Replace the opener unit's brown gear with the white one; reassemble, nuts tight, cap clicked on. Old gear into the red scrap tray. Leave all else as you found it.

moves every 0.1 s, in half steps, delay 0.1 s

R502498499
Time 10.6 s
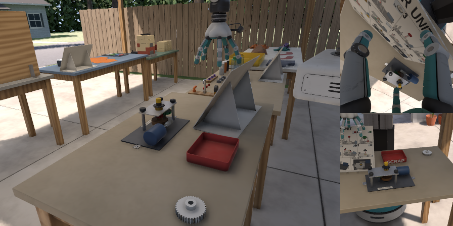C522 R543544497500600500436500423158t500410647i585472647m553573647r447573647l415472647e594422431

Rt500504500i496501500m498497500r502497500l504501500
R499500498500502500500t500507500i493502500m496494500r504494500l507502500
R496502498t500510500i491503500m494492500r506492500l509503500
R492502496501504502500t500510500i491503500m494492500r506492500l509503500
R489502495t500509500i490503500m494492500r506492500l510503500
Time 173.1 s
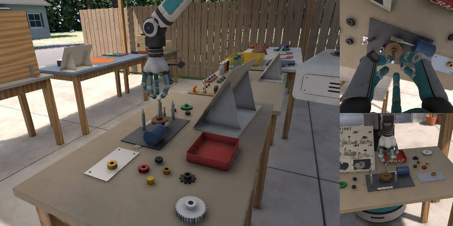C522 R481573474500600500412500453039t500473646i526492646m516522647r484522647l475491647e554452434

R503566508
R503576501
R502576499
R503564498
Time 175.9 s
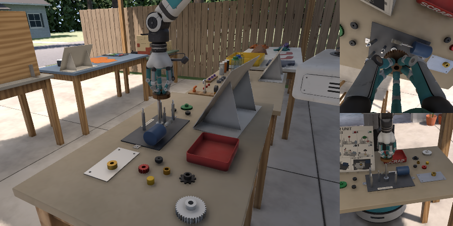C522 R486568469500600500412500453020t500482646i518494646m511515647r490514646l483494646e559444431

R572528429
R575532425
R575534425
R573534426
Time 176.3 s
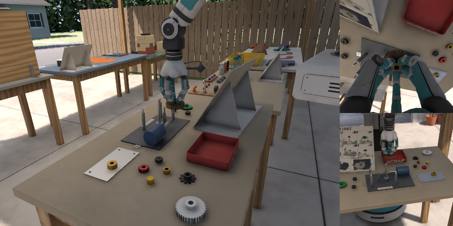C522 R501575453500600500412500453020t500482646i518494646m511515647r490514646l483494646e563436425

R573534426
R575534425
R575534425
R575534425
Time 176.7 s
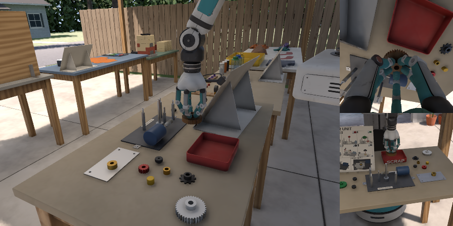C522 R516583437500600500412500453020t500482646i518494646m511515647r490514646l483494646e565432419

R569532431
R562528438
R548522453
R533514467
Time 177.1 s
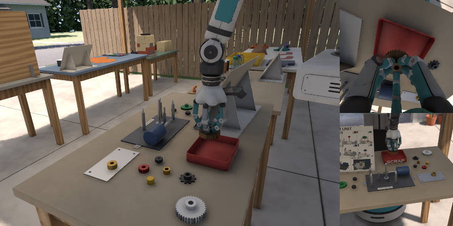C522 R529589424500600500412500453020t500482646i518494646m511515647r490514646l483494646e565432414

R519506485
hold
R504498499
hold
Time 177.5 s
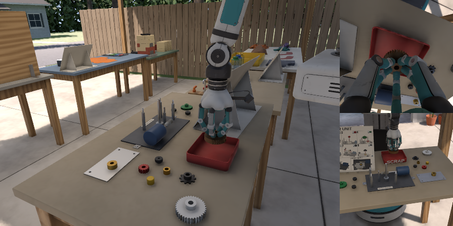C522 R531590422500600500412500453020t500482646i518494646m511515647r490514646l483494646e564432413

R503500501
R503508501
R503520501i481505489m490484489r509485490l516507490
R503534501
R502542503
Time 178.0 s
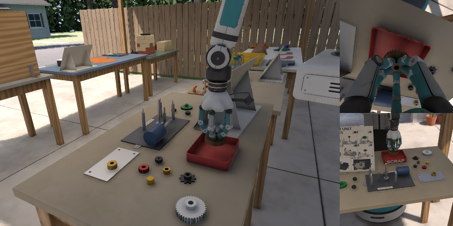C522 R531594422500600500412500453020t500482646i518494646m511515647r490514646l483494646e561435414

R504542502
R504536502
R504526499
R504516499t500509495i486504492m493488492r507489493l512505493
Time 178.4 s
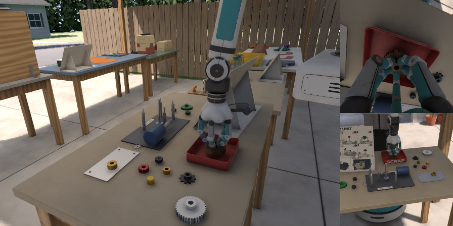C522 R531602422500600500412500453020t500482646i518494646m511515647r490514646l483494646e555441416

R503506501t500503499i495501498m497496498r502496498l504502498
Rt500499500i501500500m500501500r500501500l499500500
hold
Rm501500500r500500499
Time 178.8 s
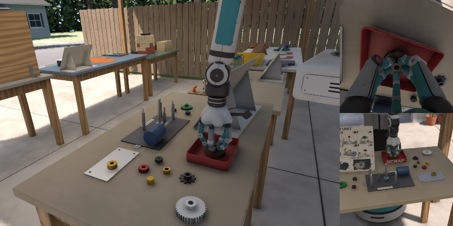C522 R531604422500600500412500453024t500480647i520494647m512517647r489516647l482494647e554442416

Rt500499499i500500499m500500499r499500499l499500499
Rt500497499i502499499m502502499r498502499l497499499
Rt500495500i505498500m503504500r496505500l494498500
hold
Rt500498501r498503501l497499501
Ri501500500m500501500
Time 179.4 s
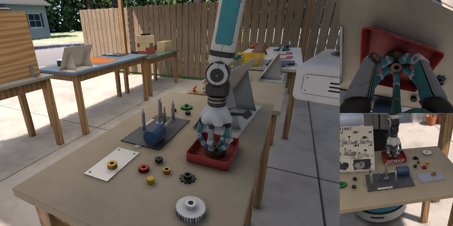C522 R531604422500600500412500453034t500475646i524492647m515520647r486520646l476492646e554442416

hold
hold
R503486501t500498500i501500500m501501500r499501500l499500500
R502472499l498500500
R499464488
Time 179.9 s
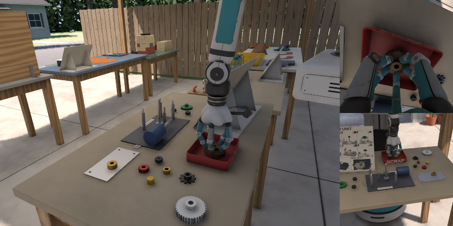C522 R531601422500600500412500453036t500474647i525492647m515521647r485521647l475492647e556440416

R495466475r499501500
R484476452i501500500
R477486431
R470494414
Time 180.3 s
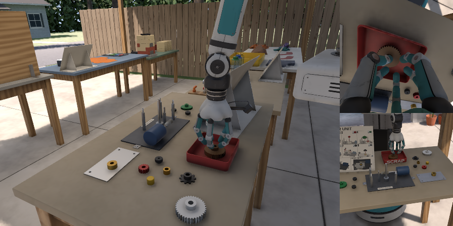C522 R528596412500600500412500453038t500473647i525492647m516522647r484522647l474492647e558436408

R467498406
R469500402500500500500
R467500402
R468502401
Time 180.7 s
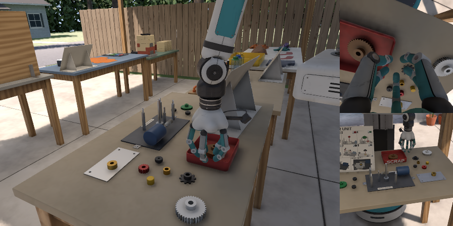C522 R520597392500600501412501453038t500473647i526492647m516522647r484522647l474492647e556438394

R467502402
R467500402
R468500403
R471500411
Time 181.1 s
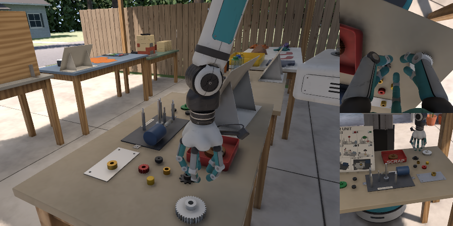C522 R512597371500600501411501453038t500473647i526492647m516522647r484522647l474492647e554442382

R475500420
R480500439
R487500460
R495498482
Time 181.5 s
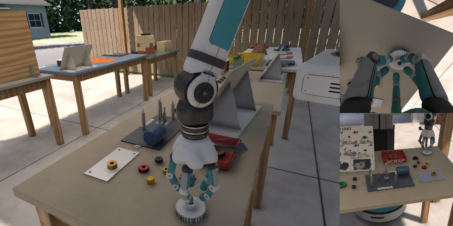C522 R507598357500600501412500453038t500473647i526492647m516522647r484522647l474492647e554445374

R499498496
hold
hold
R498504501
R495510503
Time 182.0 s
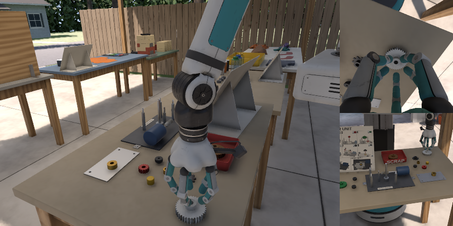C522 R507598356500600500412500453038t500473647i526492647m516522647r484522647l474492647e553446374

R498522504
R501530502t500502500i498500500m499498500r502498500l502500500
R503528501t500505500i495501500m497496500r503495500l506502500
R503520501t500505500m497496500r503495500
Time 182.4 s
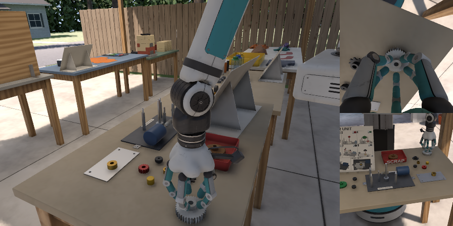C522 R506603357500600500412500453036t500474647i525492647m515521647r485521647l475492647e550450373

Rt500505500i495502500m497495500r504495500l506502500
Rt500505500i495502500m496495500r504495500l506502500
Rt500505500i495502500m496495500r504495500l506502500
Rt500501499i494502499m499499499r501499499l502500499
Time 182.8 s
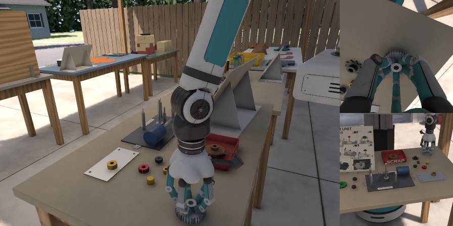C522 R506605357500600500412500453024t500480647i519494647m512516648r488516648l481494648e550451373

Rt500502499i498501499m498497498r502497498l504501498
Rt500507496i492502495m493491494r506491494l510503494
R501498502t500511495i487504493m490487492r510486492l516505492
R499486503i487504493r509487492
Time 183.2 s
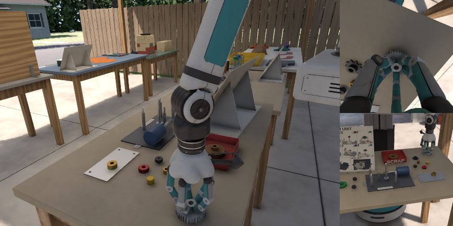C522 R506605357500600500412500453022t500481647i518494647m511515647r489515647l482494647e550451373

R500472510
R497464531l514506493
R490462556t500510495i487504493l514506492
R484464579t500512494i485505491m490486491r509487491l516507490
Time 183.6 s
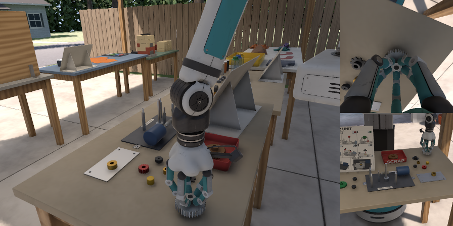C522 R505600361500600500412500453021t500481647i517494647m511515647r490514647l483494647e552446378

R481464596t500513493i483505490m489485490r510485490l517508489
R481466603t500514493i482505489m488483489r511484489l519508488
R481468603
R480468601
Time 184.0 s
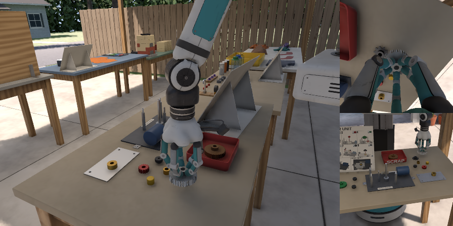C522 R501593381500600500412500453021t500482647i517495646m511515647r490514647l483494647e553442391

R480468601
R480468601
R481468603
R481468603
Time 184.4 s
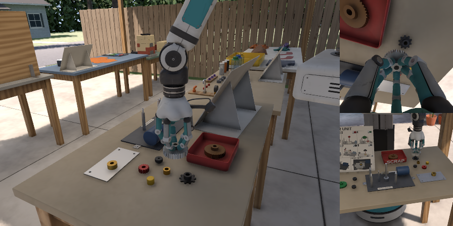C522 R496586403500600500412500453020t500482647i517495646m511515647r490514647l483494647e555439403

R480468601
R480468601
R480466601
R481466603
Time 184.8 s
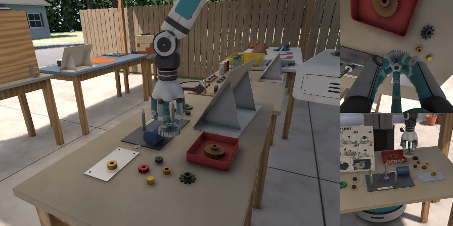C522 R491580425500600500412500453020t500482647i517495646m511515647r490514647l483494647e556439413

R481468603
R480470601l518508489
R480468601
R480468601
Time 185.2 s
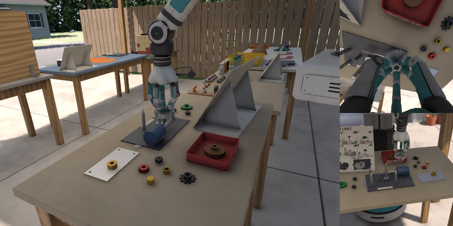C522 R487574447500600500412500453021t500482647i517495646m511515647r490514647l483494647e557441423

R480470601
R482476595
R484482586
R490496563
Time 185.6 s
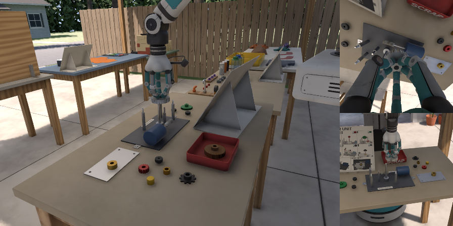C522 R482568468500600500412500453021t500482647i517495646m511515647r490514647l483494647e556447431

R494506541
R498506518
hold
hold
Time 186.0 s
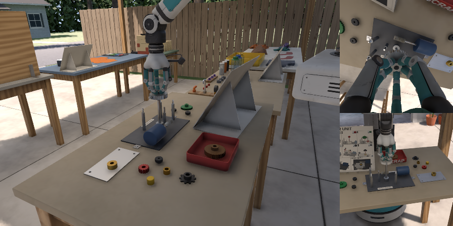C522 R481569475500600500412500453021t500482647i517495646m511515647r490514647l483494647e555450434

hold
R503500501
R503504501
R503508501
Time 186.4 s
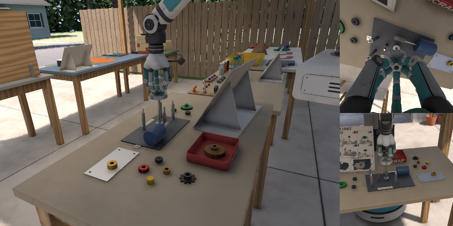C522 R481570475500600500412500453021t500482647i517495646m511515647r490514647l483494647e555450434

R503508501r510483490l518509489
R503510501
R504510499
R504510499
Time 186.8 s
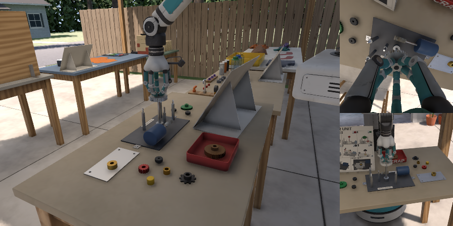C522 R481572475500600500412500453021t500482647i517495646m511515647r490514647l483495647e554451435

hold
R503500501
hold
hold
R503520501
